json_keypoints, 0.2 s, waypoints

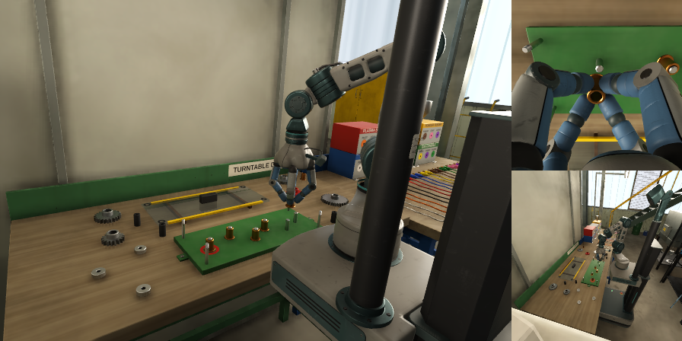R 315 -4 115, 0 -1 -100, 71 70 0, 14, tips 0 -18 155, 17 0 155, 0 16 155, -17 0 155. Base. Camera -291 566 443, 77 -56 -30, -57 -82 6
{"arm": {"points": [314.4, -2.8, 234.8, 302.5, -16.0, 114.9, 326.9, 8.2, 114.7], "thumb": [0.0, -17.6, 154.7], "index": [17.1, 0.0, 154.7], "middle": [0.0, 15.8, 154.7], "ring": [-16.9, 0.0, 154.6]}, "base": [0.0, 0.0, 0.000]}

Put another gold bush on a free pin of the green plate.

{"arm": {"points": [313.3, 0.3, 234.8, 306.1, -7.1, 114.9, 320.2, 7.1, 114.8], "thumb": [0.0, -11.6, 151.8], "index": [4.9, 0.0, 148.2], "middle": [0.0, 4.9, 149.3], "ring": [-4.8, 0.0, 148.2]}, "base": [0.3, 0.0, 0.000]}
